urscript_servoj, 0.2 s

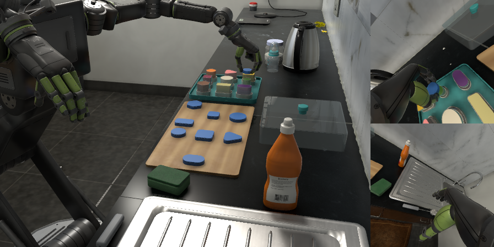R joints 76 67 -40 114 75 -99 37, 451 -329 290, 0 0 -100, 100 0 0, 96, tips 15 -12 123, 21 106 124, 4 106 125, -13 107 122, -28 104 102. L joints 66 88 -72 78 85 -48 8, 459 618 91, -1 0 -100, -96 -27 1, 28, tips 14 -25 124, 23 -67 125, 6 -71 125, -10 -43 56, -22 -42 51. Torso joints 389. Base. Camera 1033 -844 602, -46 78 -43, 87 50 -1
servoj([1.3328, 1.1702, -0.6975, 1.9857, 1.3019, -1.7193, 0.6535]) # right
rq_move(0) # right
set_thumb([0.015, -0.012, 0.123]) # right
set_index([0.021, 0.106, 0.124]) # right
set_middle([0.004, 0.106, 0.125]) # right
set_ring([-0.013, 0.107, 0.122]) # right
set_little([-0.028, 0.104, 0.102]) # right
servoj([1.1551, 1.5313, -1.2619, 1.3674, 1.4849, -0.8293, 0.1472]) # left
rq_move(179) # left
set_thumb([0.014, -0.025, 0.124]) # left
set_index([0.023, -0.067, 0.125]) # left
set_middle([0.006, -0.071, 0.125]) # left
set_ring([-0.010, -0.043, 0.056]) # left
set_little([-0.022, -0.042, 0.051]) # left
set_torso([0.389])
set_base([0.000, 0.000, 0.0000])

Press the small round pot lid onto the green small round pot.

servoj([1.1553, 1.5311, -1.2616, 1.3687, 1.4832, -0.8299, 0.1493]) # left
rq_move(219) # left
set_thumb([0.015, -0.046, 0.118]) # left
set_index([0.022, -0.059, 0.123]) # left
set_middle([0.006, -0.058, 0.121]) # left
set_little([-0.021, -0.041, 0.051]) # left
set_base([0.000, 0.000, -0.0002])
